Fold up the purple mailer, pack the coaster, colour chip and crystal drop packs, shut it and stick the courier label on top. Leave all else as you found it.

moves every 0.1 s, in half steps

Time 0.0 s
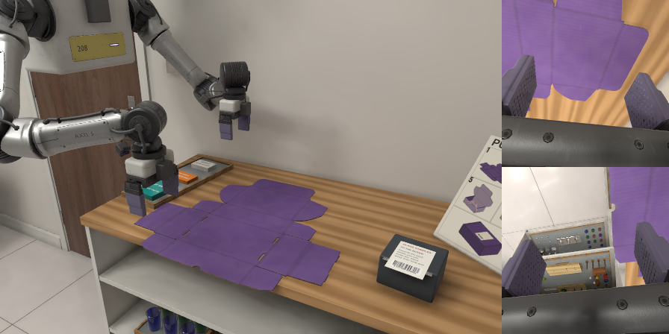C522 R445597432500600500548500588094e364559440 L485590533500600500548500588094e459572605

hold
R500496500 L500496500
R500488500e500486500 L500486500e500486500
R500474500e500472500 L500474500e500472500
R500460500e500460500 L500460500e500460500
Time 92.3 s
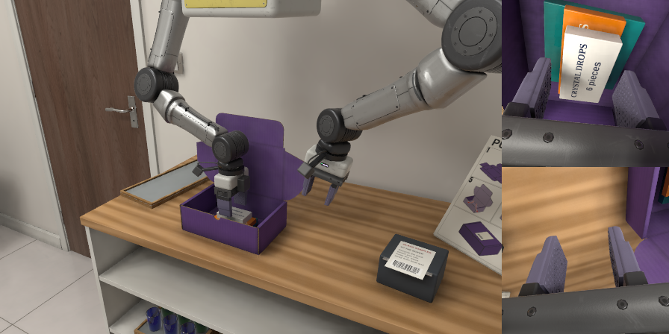C522 R535601447482598511413478545046e582508388 L484626482501600499550500587061e427552533

R498478529527458502500 L466408521492500489500
R501478534534448501500 L440422534492500485500
R505480536534446501500 L420442547492500483500e410448581
R505482538534446501500 L404456553492500483500e409436591
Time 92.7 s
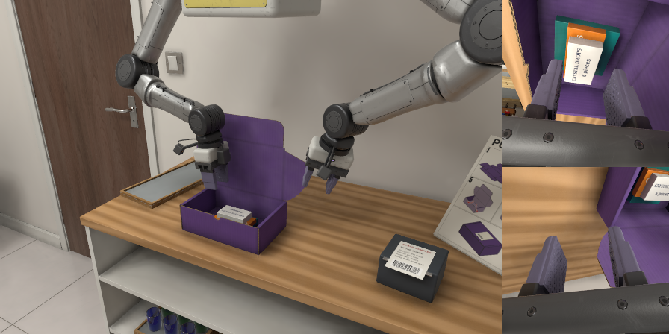C522 R536596454474593526404472505046e589506390 L470611489512599493550500587045e411544545

R509482539534446501500 L403460555490500483500e413426590
R509482535534446501500 L403462555490500483500e417418588
R509482535534446501500 L403462555490500483500e427410585
R509484535534446501500 L404462555490500483500e436404579
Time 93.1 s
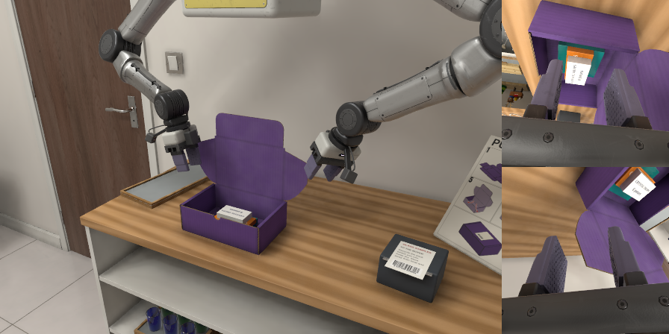C522 R537592462461585535411475461046e599505396 L450603501524596486550501587045e394528563

R509486535533446502500 L411460556490500483500e448400576
R509486535533446502500 L434452563492500485500e462404576
R509486535534446501500 L469444573492500485500
R507492533534446501500e548504556 L526446571490500483500
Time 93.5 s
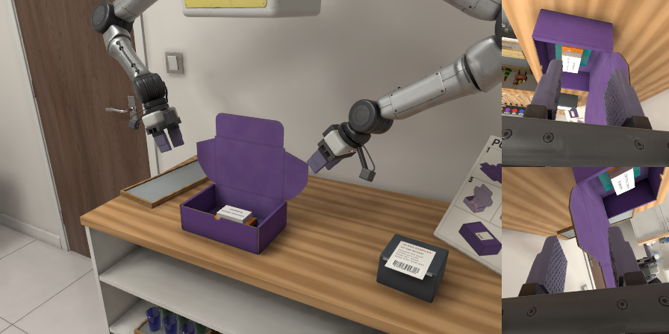C522 R539590469446576537433488426046e609504406 L440592514534592479550501587045e385508579

R505496534533450502500e540510557 L567454564490500483500
R502500530522466501500e526512545 L573474547
R501502520512482500500 L555492533497500496500
R499502508 L528502514
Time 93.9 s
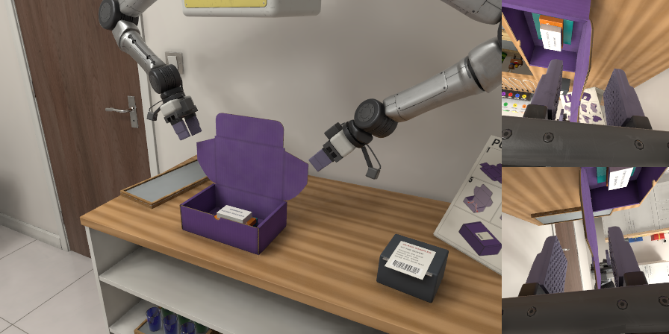C522 R539590474438570534451499413046e615506415 L453588524540588476550501587045e388504587

hold
hold
L498500500
hold
hold
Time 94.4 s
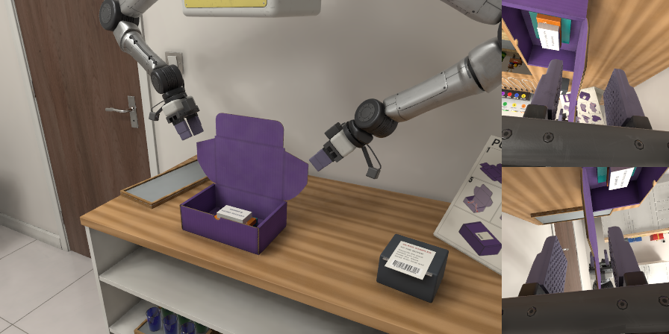C522 R539590474438570534451499413046e616506416 L453588524540588476550501587045e389505588

R477524511 L513530492
R457548522 L526560486
R449554525 L532568484
R462544521500502498460 L526554486500500500460
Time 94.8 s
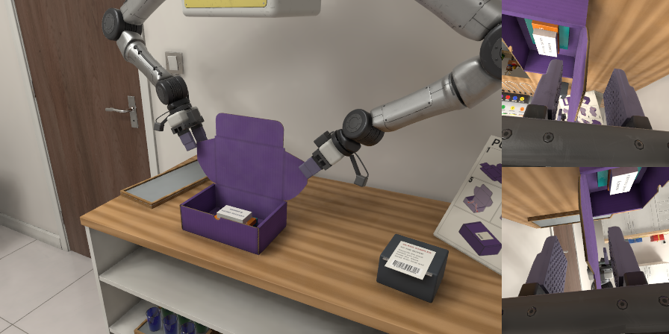C522 R533597478438570534451499413046e610516418 L457597522540588476550501587045e392513584

R480526513500502498460 L515532490500500500460
R492508503500500500460 L505512495500500500460
R500500500 L500500500
L500498502500500500464
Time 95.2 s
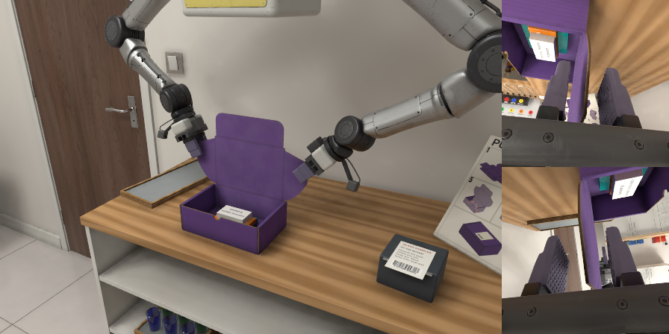C522 R530600479438571535450499413038e608520419 L459601520540588476550501587027e393517582

R498500500500500500462
R500500500 L500500500
hold
hold
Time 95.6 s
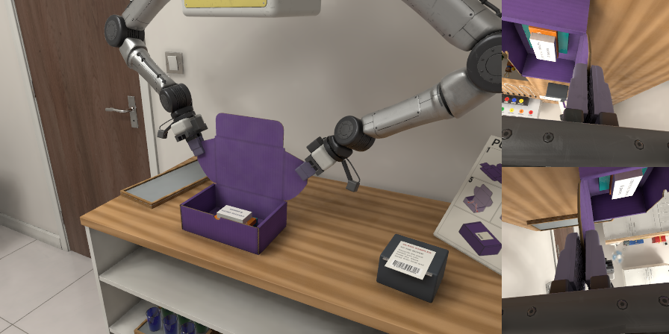C522 R530600479438571535450499413003e608520419 L459601520540588475550501587002e393517582

hold
hold
Re512500513
Re522498527
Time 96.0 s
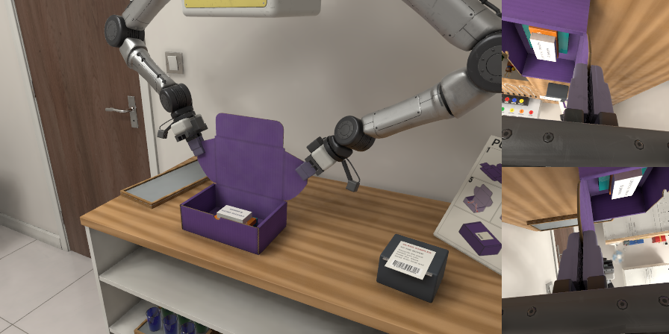C522 R530600479438571535450499413003e608520420 L459601520540588475550501587002e393517582

Re525496533
Re523496533
Re520498532
Re518498532
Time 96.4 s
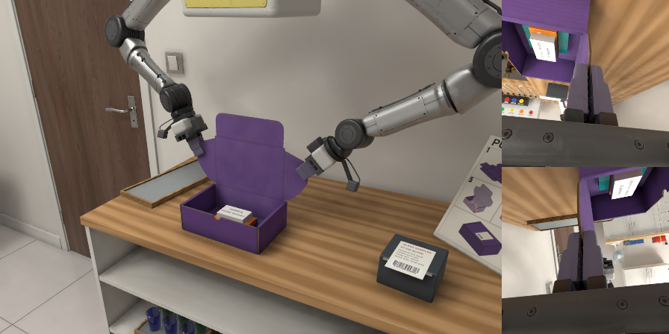C522 R530600479438571535450499413003e613519426 L459601520540588476550501587002e393517582

Re518498530
Re516498530
Re514498528
R497500496500512500500 L497500496500488500500
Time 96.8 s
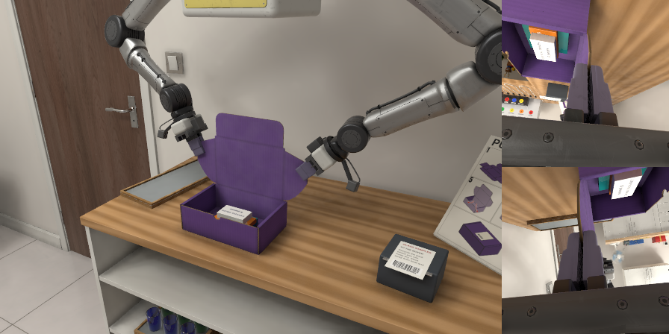C522 R530600479438571535450499413003e616519433 L459601520540588476550501587002e393517582

R493500491500526500500e463504434 L494500489500474500500
R485500482500538500500e439506403 L491500481500462500500
R484500484500544500500e426506399 L493500481500456500500
R484500484498548500500e420504404 L495500480500452500500
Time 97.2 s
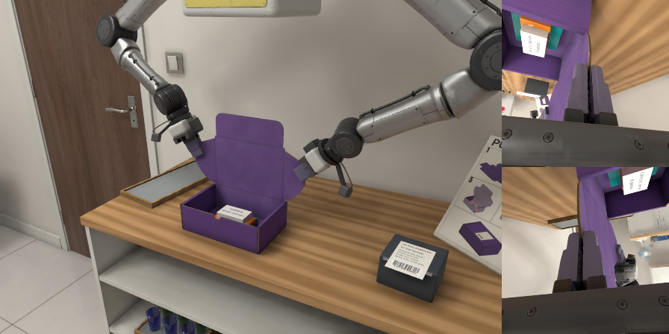C522 R528600477448571548431499427003e606520417 L458601518545588486529501596002e388516573

R480500485498552500500e414504413 L497500478500448500500
R476500485498560498500e407506424 L501500474500440500500e481510420
R472500484498566498500e398508431 L502500469500434500500
R466500486500574498500e381512439 L507502465502426500500
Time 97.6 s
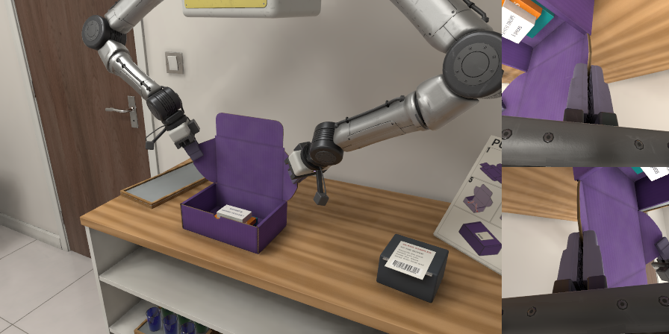C522 R524600474472571565408499461003e587521400 L458601513546588505487501599002e384518557

R462502489502582498500e366516449 L511502462502418500500
R458504491504586497500e358522467 L513504462504416497500
R457506496506584497500 L515506464505418495500
R459510497512576496500 L516508466511424490500
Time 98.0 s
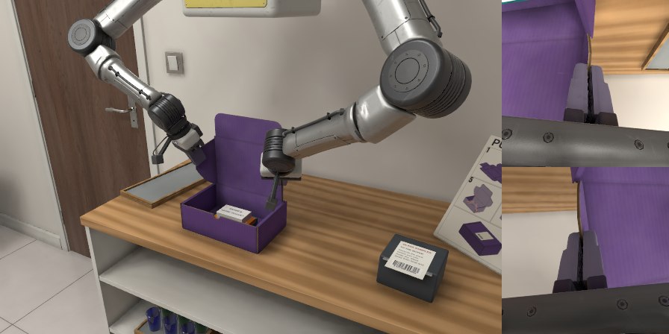C522 R516601473515568572402501519002e559525392 L460601505537587533435499576002e385520530

R463512495518566496500 L514512468514432486500e540516392
R470518488525548493500 L508516471522452481500e540518422
R478522483531528488500 L499522474528472480500
R483528480534512483500 L491526477532488480500
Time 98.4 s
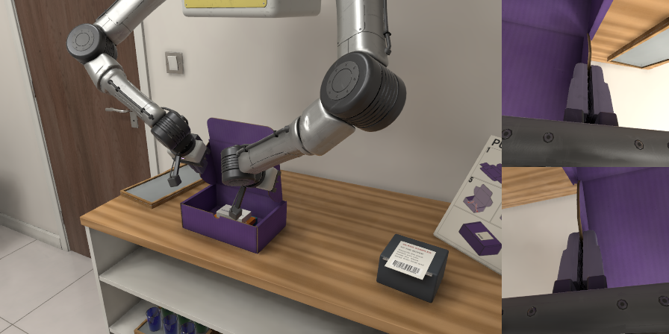C522 R509604471544553573415500552002e540530396 L462604499532575557412501548002e393523512

R487530478534506481500 L489528479534494479500
R489532479534500481500 L489528481536498481500
R491532481532498482500 L490528483534502483500
R496528484528496484500 L490526487530504486500
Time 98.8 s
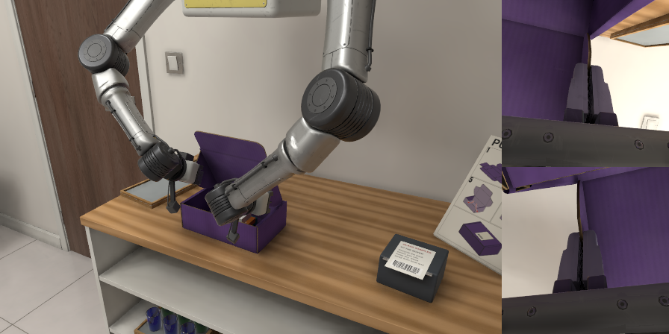C522 R507610466551525582415499553002e534538406 L459610495541553574412502547002e402530507

R496524488520498487500 L493522491525504491524
R499516492513498492500 L496514497515502494500
hold
hold
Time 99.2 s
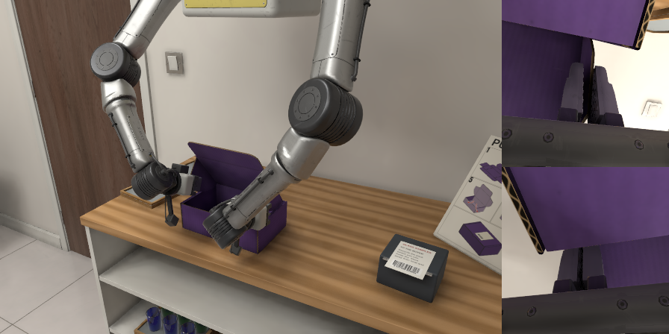C522 R506613465551512585414500551002e530542413 L458613494545541579413501549014e409534504

L502500498
hold
hold
hold
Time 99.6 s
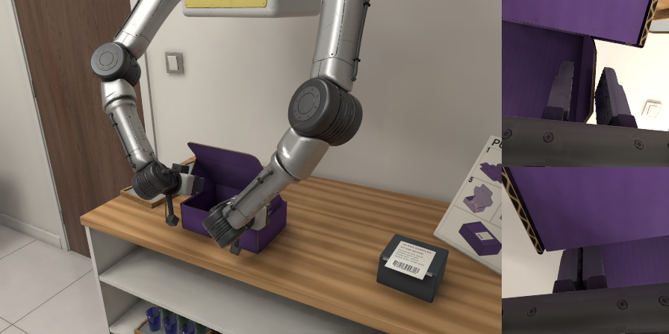C522 R506613465551512585414500551002e530542413 L458613493545541579413501549026e409534504

L485488480
L467472462
L438458462
L423448486501504506534
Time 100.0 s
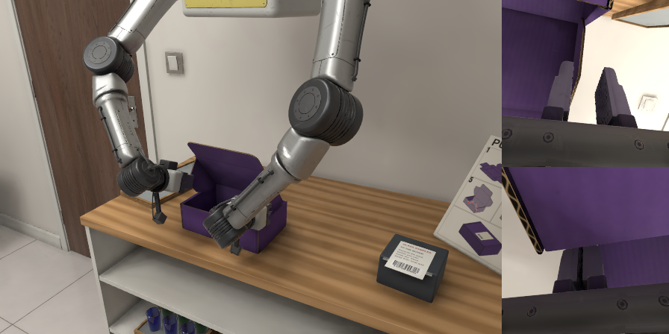C522 R506613465551512585414500551002e530542413 L450607488545542579413501549026e406530502

L438440518502524528500
L467430541503546552500
R500502500 L503422550505558564500
L530416546505562566500
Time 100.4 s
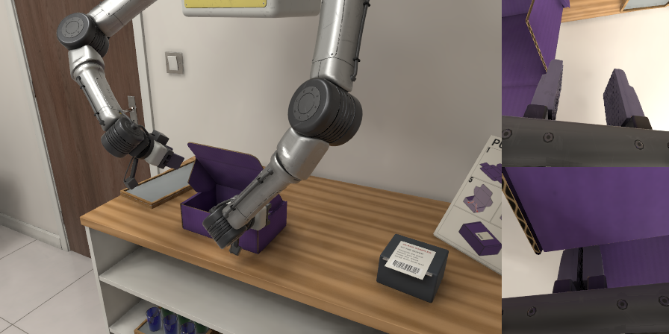C522 R506613465551512585414499551002e530541412 L445592495550558564438472573049e386516515

L548416540505562564500
L549420538504558560500e464464563
L557436519504556560500e493510555
L571464488506556560500e528556527
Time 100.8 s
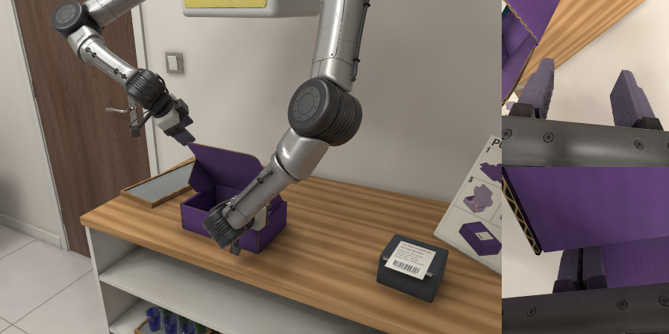C522 R506613465551512585414499551002e530542412 L455577501542578546490454588060e378509528

L585486460504558562500e561590490
L592498445505562566500e585602456
L594504437504558560500e595588423
L598504434503536536500e594564405
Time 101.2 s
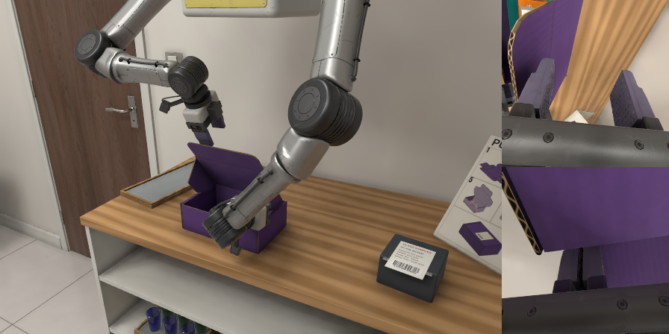C522 R506613465551512585414500551002e530542413 L474577489522591535544458580060e393527520

L600504436e588542407
L601502438500502502500e584524404
L595502443e579514413
L575502454e564510437
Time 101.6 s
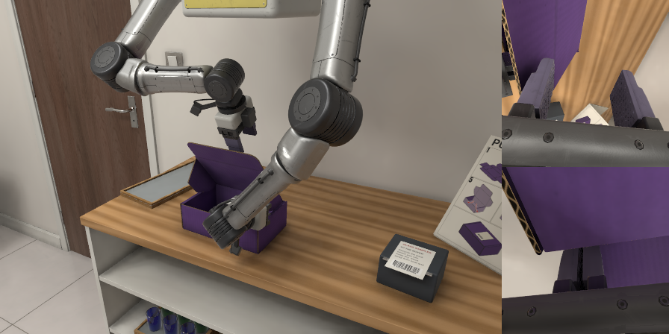C522 R506613465551512585414500551002e530542412 L494578477521591535546459579060e411533501

L551502471e546508466
L522500485
L505500495
hold
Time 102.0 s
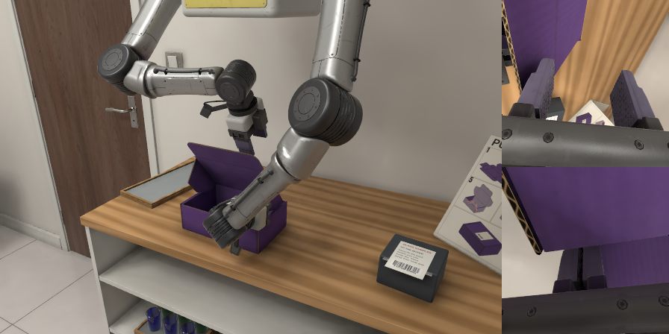C522 R506613465551512585414500551002e530542412 L499578474521591535546459579060e417534496

hold
L492508485500504500500
L486518470500508500500
L483528466496508503500
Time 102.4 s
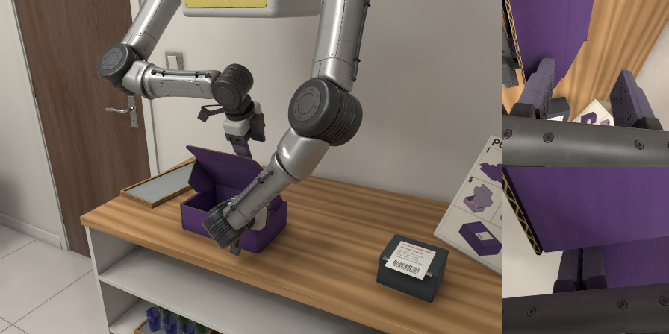C522 R506613465551512585414500551002e530542413 L497580471522591535549459577060e417534496

L484534474493504505500
L487542482487500508500
L490550487483500510500
L493554493480500515500
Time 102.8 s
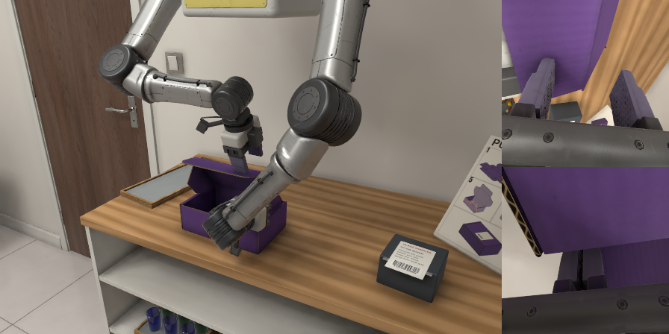C522 R506613464551512585414499551002e530542413 L495589467517595526551469580059e417535496

L498556498476502517500
L501552506472502518500
L506546513472500518500
L508538517476500515500
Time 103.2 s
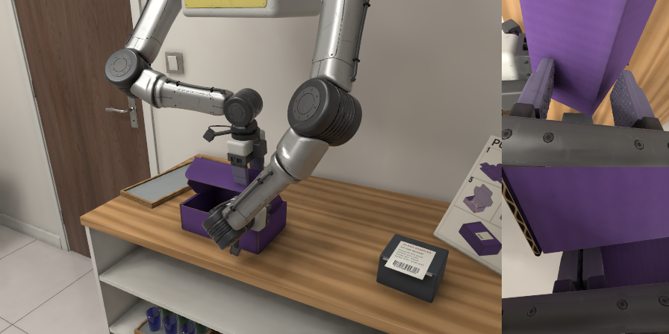C522 R506613464551512585414499551002e530542413 L496598468505600508554491584060e420537498

L508528517478500513500
L501506504482500513500
R500502502498500502522 L493488491485500510500
L492486489491500505500
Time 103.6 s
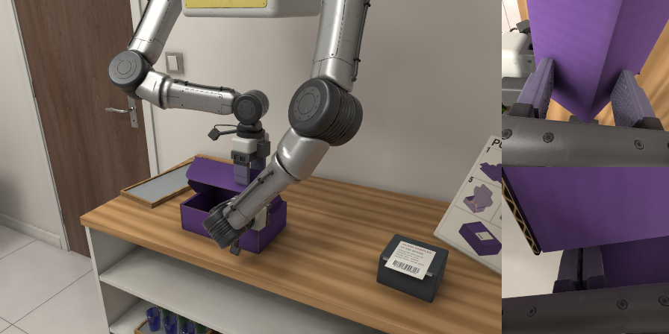C522 R506613465551512585414499551002e530542413 L496598468497600495554506584061e422538498

hold
hold
hold
hold
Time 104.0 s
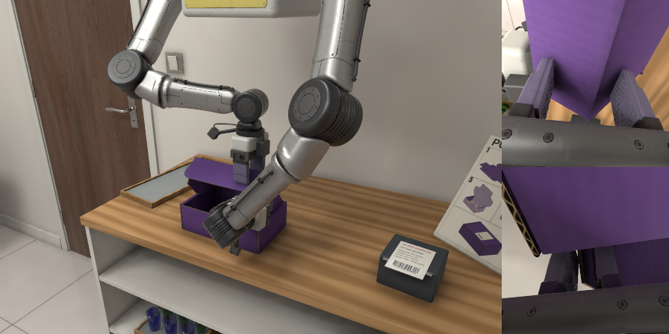C522 R506613465551513585414499551024e530542413 L496598468497600494554507584061e421538498

hold
hold
hold
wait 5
R486494474
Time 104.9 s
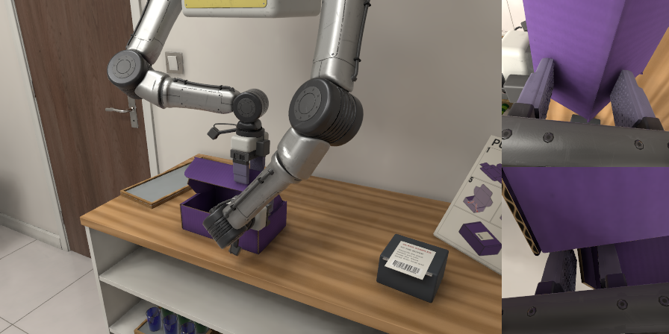C522 R506613464551513585414499551024e530542412 L496598468497600494554507584061e421538498

R480490444
R509486420
R558488420496496499476
R594494433477472495500
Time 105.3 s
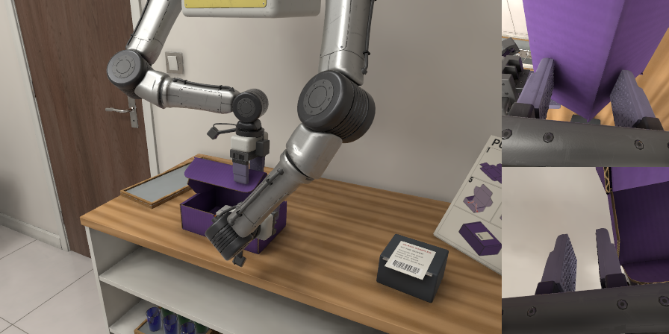C522 R511610449548515586413501549024e533538406 L495598468496600494554507584061e421538498

R602500462457446494500
R595510518446432491500
R574520571444430489500
R556526603446430491500
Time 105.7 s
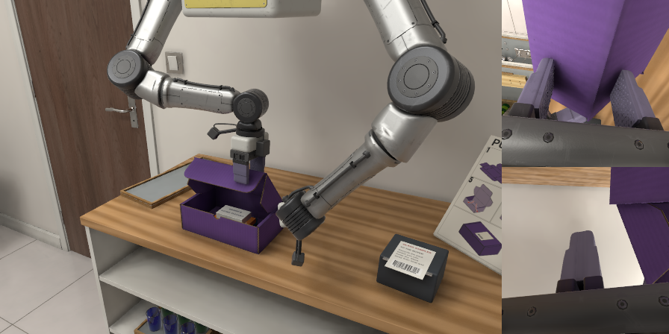C522 R529613455509548587401516501000e567527396 L495598468496600494554507584060e421538498

R548524603448434491500e606478524
R533516578459448493500
R519510554473464498500
R513510535480474499500
